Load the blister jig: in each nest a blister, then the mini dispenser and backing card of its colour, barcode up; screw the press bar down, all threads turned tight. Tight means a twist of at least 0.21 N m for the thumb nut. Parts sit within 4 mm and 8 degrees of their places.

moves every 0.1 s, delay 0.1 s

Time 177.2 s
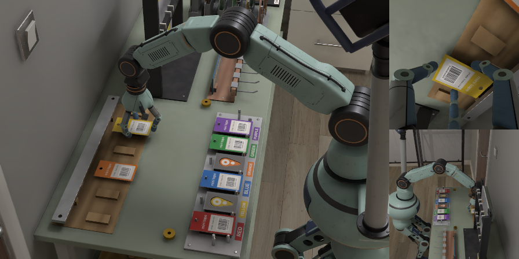C543 R457818593500600500402500520075t500456647i540523647m460523647e525709563

R529485466
R533493461
R534498460
R534500460
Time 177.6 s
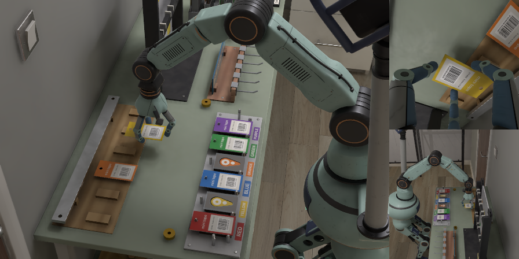C543 R469814579500600501402500520075t500456647i540523647m460523647e531697557

R534500460
R534500460
R533500461
R533500460
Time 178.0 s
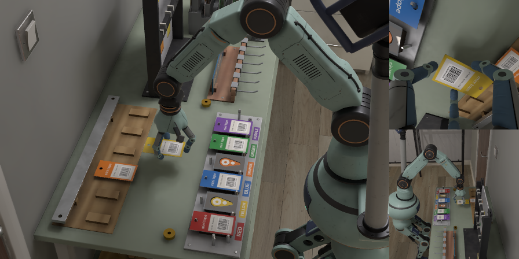C543 R483814562500600501402500520075t500456647i540523647m460523647e539686548

R534500460
R534500460
R533500460
R533500461
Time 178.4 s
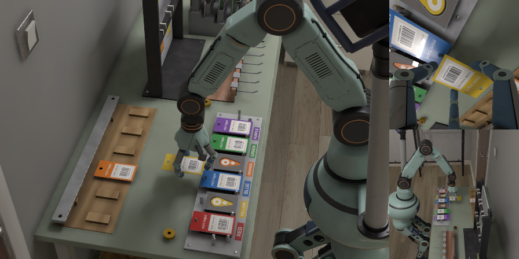C543 R498813545500600501402500520075t500456647i540523647m460523647e546679541

R534500461
R533500461
R531501462
R527503468
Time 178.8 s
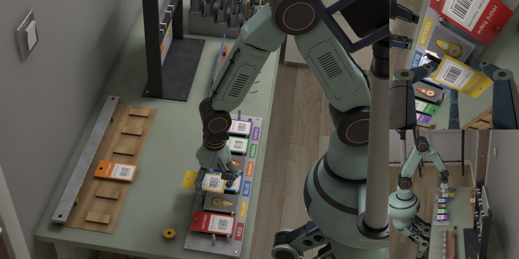C543 R514813526500600501402500520075t500456647i540523647m460523647e554673532

R521505476498500499500
R511506487
R504506495
R500504499500499500500
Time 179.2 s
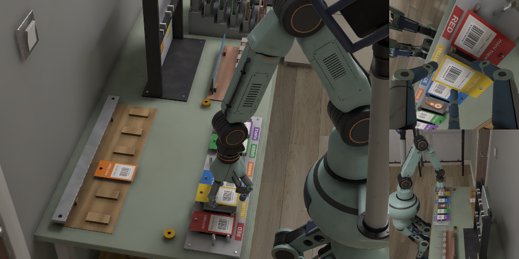C543 R520815519501600500402501520075t500456647i540523647m460523647e555673530

R500502500
hold
hold
hold
R499503500500501498500
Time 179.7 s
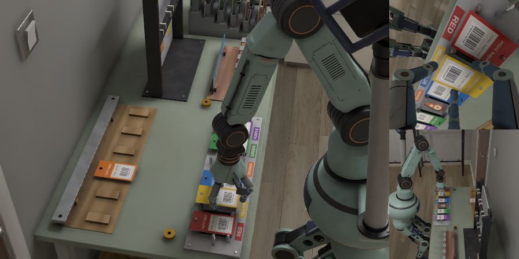C543 R520816519501600500402501520075t500456647i540523647m460523647e554674529

R499506499500502496500
R499507499
R500507500500501498500
hold
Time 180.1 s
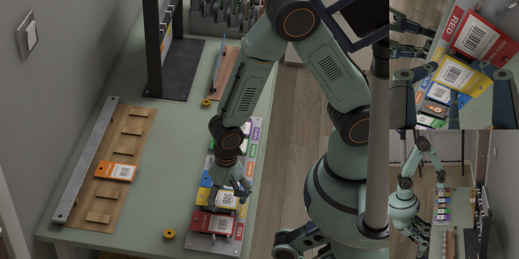C543 R520819519504600500402504521075t500456647i540523647m460523647e550676529

hold
R500500500
hold
hold
Rt500498500i500501500m500500499
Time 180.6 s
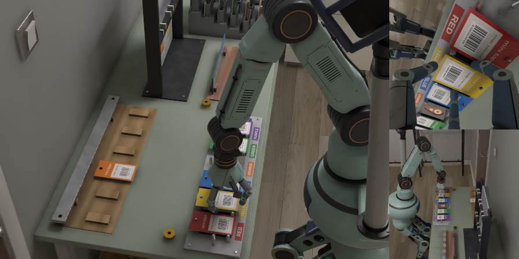C543 R520819519505600500403505522075t500456647i540523647m460523647e550676529

Rt500495500i502502500m498501500
Rt500494500i504502500m496502500
hold
hold
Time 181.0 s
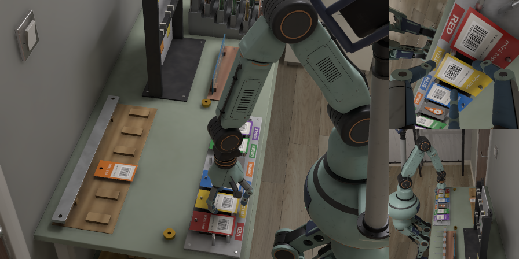C543 R520819519505600500403505522082t500451647i542524647m458524647e550676529

R499499500t500499500i501501500
R496495502
R491492504
R478493510
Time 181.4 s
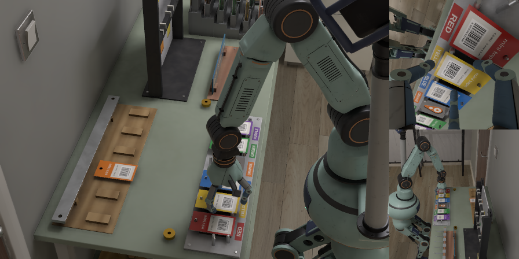C543 R518817519505600500402505522084t500450647i543525647m457525647e551676529

R465496516500500501500
R455499521
R450500522500499501500
R449500523
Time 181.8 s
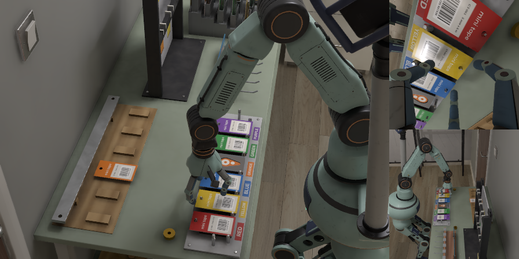C543 R503816526505600499402505521084t500450647i543525647m457525647e547678532

R449500523
R449500523500500502500
R450500523
R450500523501500502500
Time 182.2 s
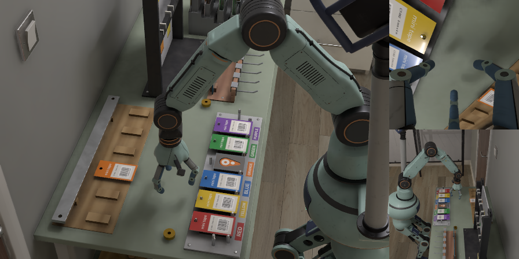C543 R481817536503600499402503521084t500450647i543525647m457525647e537686536

R449501523501499502500
R449501523
R451501522500500502500
R456504519
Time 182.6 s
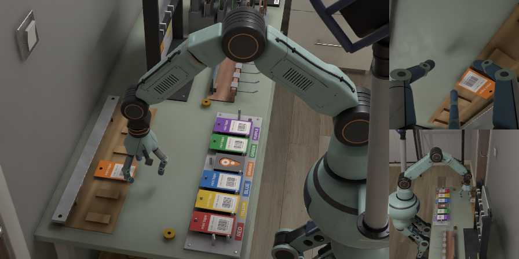C543 R459817546502600499402502520084t500450647i543525647m457525647e527698540

R465507516
R479509509
R491509504
R497506501
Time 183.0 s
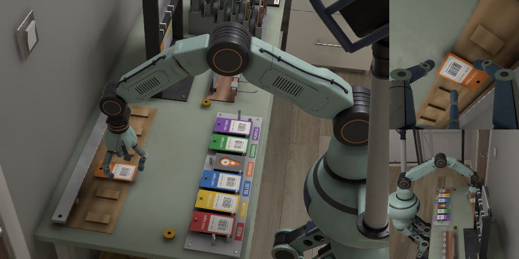C543 R446820552501600499402501520084t500450647i543525647m457525647e519711544

hold
hold
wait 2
R501505500
R501510500500499501500
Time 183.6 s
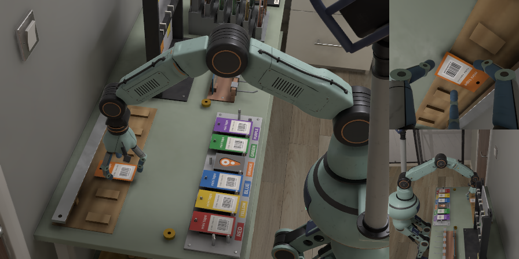C543 R446821552501600499402501520084t500450647i543525647m457525647e518711544

R500512500
R500510500
R500506500
hold
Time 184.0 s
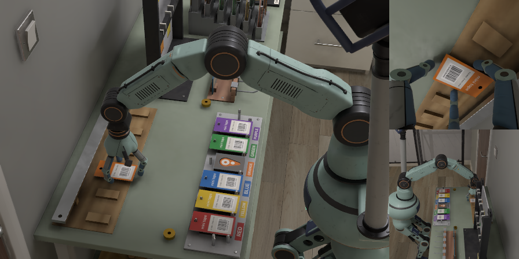C543 R446825552500600499402500519084t500450647i543525647m457525647e518713544

hold
hold
Rt500505500i496497500m504498500
hold
Rt500505500i496497500m504498500
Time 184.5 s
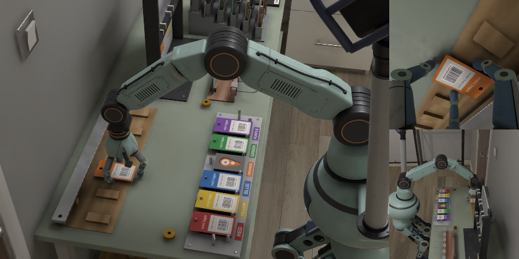C543 R446826552500600499402500519080t500452647i542524647m458524647e517713544

Rt500501500i498499500
Rt500501500
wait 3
R500496500
R500490500
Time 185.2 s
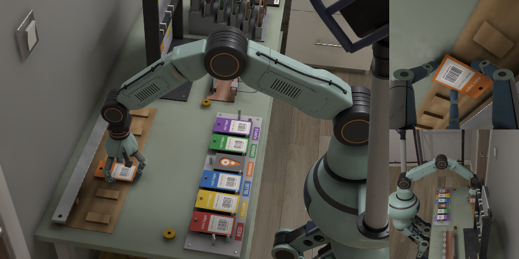C543 R446826552500600499402500519075t500455647i540522647m460523647e517713544

R505482500
R514474501
R527474502
R541482503
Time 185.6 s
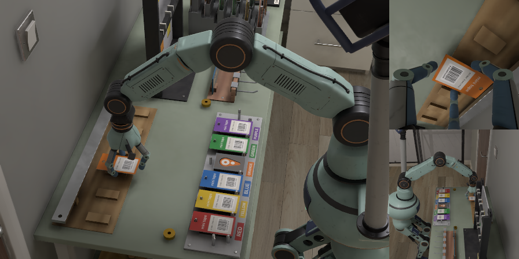C543 R450817552499600500402499519075t500455647i540522647m460523647e521707544

R551491503
R553497503
R553500503
R553500503
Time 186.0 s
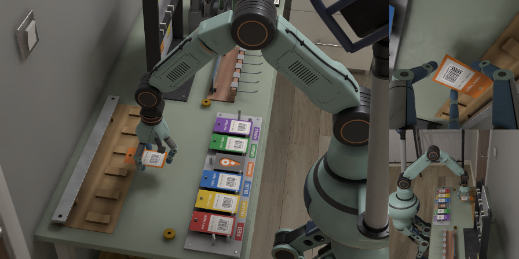C543 R472814553499600500402499519075t500455647i540522647m460523647e533691544

R553500503
R553500503
R554500504
R553500503500501498500
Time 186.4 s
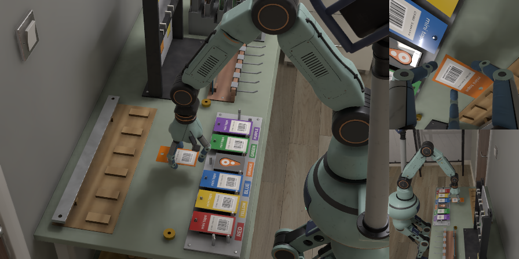C543 R495813555499600499402499519075t500455647i540522647m460523647e544681544

R552500503
R553500503500500499500
R548501503
R541503503
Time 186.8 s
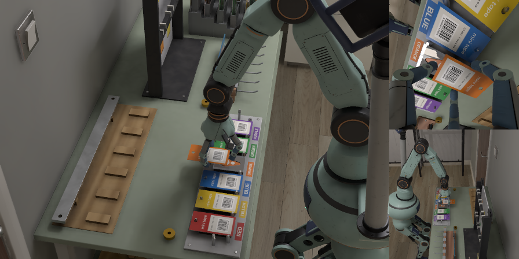C543 R518813556500600499402500520075t500455647i540522647m460523647e555674544

R528506502
R514508501
R505506500
R501503500
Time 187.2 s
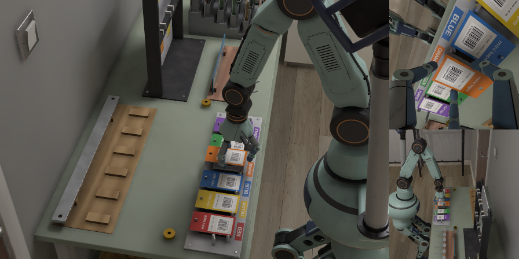C543 R528816557500600499402500520075t500455647i540522647m460523647e559672545

hold
hold
hold
hold
R499503501500500498500
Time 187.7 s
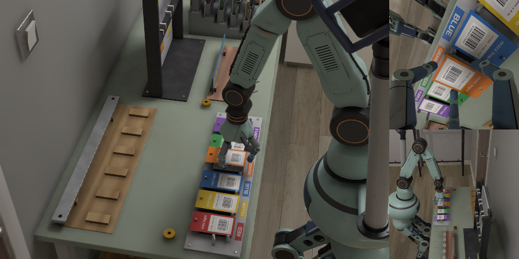C543 R528816557500600499402501520075t500455647i540522647m460523647e558672545

R498506501500500496500
R498507501
R500507500
hold
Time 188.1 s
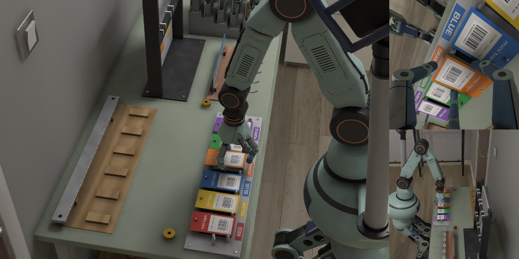C543 R528819557504600499402504520075t500455647i540522647m460523647e554675546

R500501500
hold
hold
hold
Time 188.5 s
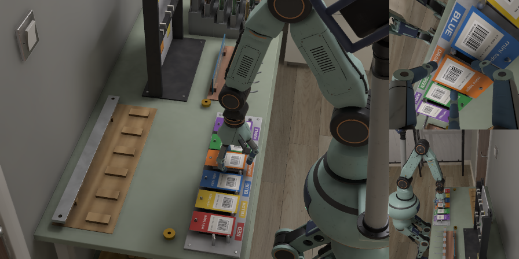C543 R528819557504600499402504520075t500455647i540522647m460523647e554675547

Rt500499500i500501500m500500499
Rt500496500i502502500m498501500
Rt500495500i503502500m497502500
hold
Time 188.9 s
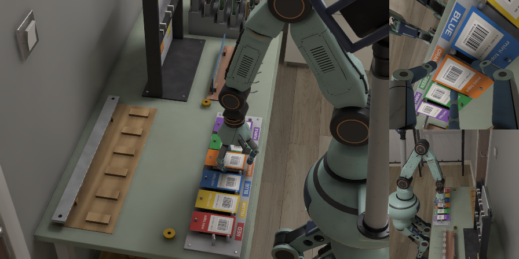C543 R528819557504600499402504520078t500453647i541524647m459523647e554675547

hold
R500499500
R500495500
R500490500
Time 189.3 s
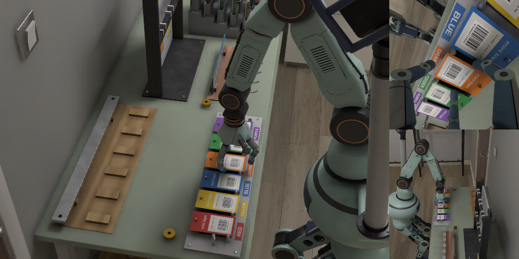C543 R528819557504600499402504520083t500450647i542524647m457524647e554675546

R500483500
R501479500
R500481500
R500487500
